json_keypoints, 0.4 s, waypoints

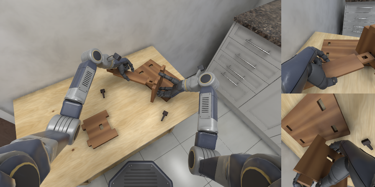R 538 -99 124, 40 91 -4, -2 -3 -100, 96, tips 15 -15 122, 21 108 123, 4 108 125, -12 108 121, -28 103 103. L 600 57 113, -21 -44 -87, -93 37 3, 31, tips 18 -14 125, 18 -74 125, 6 -45 62, -10 -43 56, -22 -42 51. Base. Head 0 57. Camera 104 0 689, 54 0 -84, 0 -100 0
{"right": {"points": [489.9, -208.3, 129.0, 539.6, -96.8, 182.4, 536.9, -100.4, 66.5], "thumb": [15.3, -15.4, 121.7], "index": [21.4, 108.4, 122.8], "middle": [4.2, 107.8, 124.6], "ring": [-12.1, 108.0, 121.4], "little": [-28.4, 102.8, 103.2]}, "left": {"points": [625.2, 110.8, 217.7, 576.9, 66.8, 114.0, 623.9, 48.2, 112.3], "thumb": [17.6, -13.7, 124.6], "index": [18.1, -73.8, 125.4], "middle": [6.4, -44.8, 62.4], "ring": [-9.9, -42.9, 55.5], "little": [-22.2, -42.1, 51.0]}, "base": [0.0, 0.0, 0.000], "head": [-0.001, 0.995]}

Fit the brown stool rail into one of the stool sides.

{"right": {"points": [489.7, -208.2, 129.3, 539.5, -96.7, 181.3, 536.8, -100.2, 68.2], "thumb": [13.0, 18.1, 126.1], "index": [20.4, 78.6, 127.8], "middle": [4.3, 94.7, 126.3], "ring": [-11.3, 100.0, 123.5]}, "left": {"points": [624.6, 108.7, 218.5, 583.2, 61.8, 114.6, 615.7, 48.8, 113.4], "thumb": [20.8, -51.8, 113.5], "index": [20.4, -37.5, 112.2], "middle": [6.4, -44.8, 62.3], "ring": [-10.1, -42.2, 56.1], "little": [-21.9, -42.1, 51.0]}}
